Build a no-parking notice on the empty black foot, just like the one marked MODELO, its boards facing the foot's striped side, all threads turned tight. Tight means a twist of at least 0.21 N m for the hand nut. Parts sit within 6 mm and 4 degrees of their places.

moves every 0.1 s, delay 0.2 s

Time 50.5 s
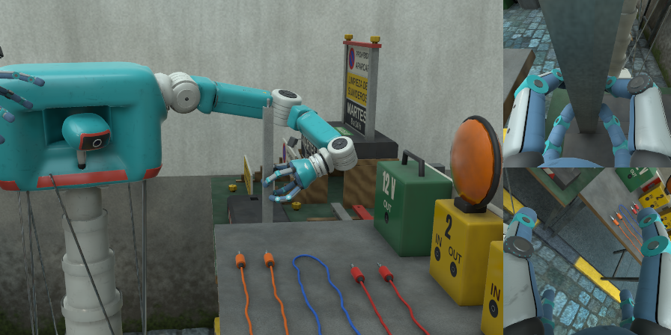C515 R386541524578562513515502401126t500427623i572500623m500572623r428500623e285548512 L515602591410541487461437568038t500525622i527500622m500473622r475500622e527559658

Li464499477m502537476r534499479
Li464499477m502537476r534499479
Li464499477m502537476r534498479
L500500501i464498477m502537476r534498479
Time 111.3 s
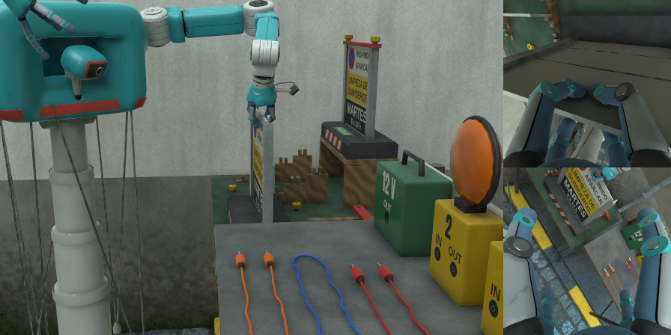C515 R402501552568562539549502413126t500427623i572500623m500572623r428500623e309504508 L509566631494592538578528444008t500512623i512500621m500490622r490500622e508494679

L500499501t500503499i504500499m500496499r496500499
Lt500507500i508500501m500490500r491500500
Lt500508500i509500502m500489500r490500500
Li506500502m500492501r492500501
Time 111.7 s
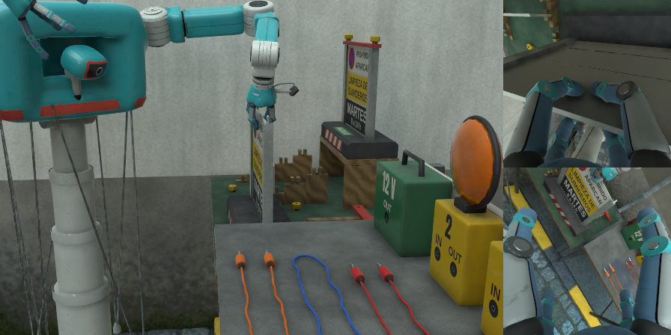C515 R402501552568562539549502413126t500427623i572500623m500572623r428500623e309504508 L509566631494593537578528444015t500515622i516500620m500487622r487500622e508494680

Li501500501r496500501
L499496501m500499501
L499493501i499500501
L500488500
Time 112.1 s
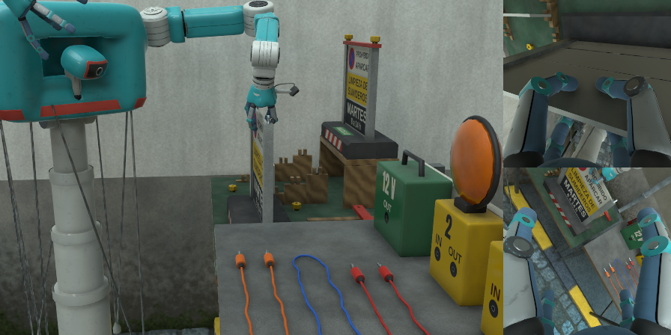C515 R402501552568562539549502413126t500427623i572500623m500572623r428500623e309504508 L509566631494592538578528444031t500522623i522500622m500478623r478500623e508494680

L500483500
L500476501
L501471504t500504500i505500500m500495500r495500500
L505469508499500500500t500513500i513500500m500487500r487500500
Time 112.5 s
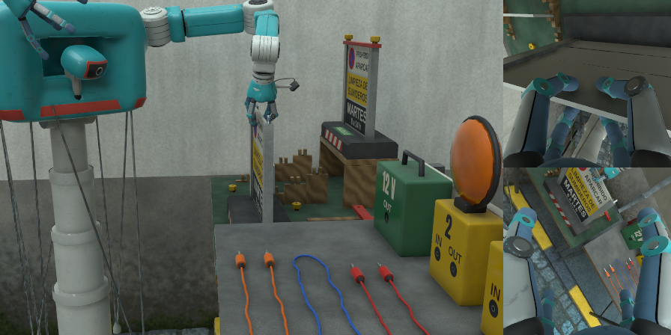C515 R402501552568562539549502413126t500427623i572500623m500572623r428500623e309504508 L509561631494593537578528444032t500523623i522500623m500478623r478500623e508491681

L508471513498500500500t500520500i521500500m500479500r479500500e495482517
L510476517497500500500t500519500i521500500m500480500r479500500e494484521
L510481517497500500500r486500500
L509489515498500500500t500506500
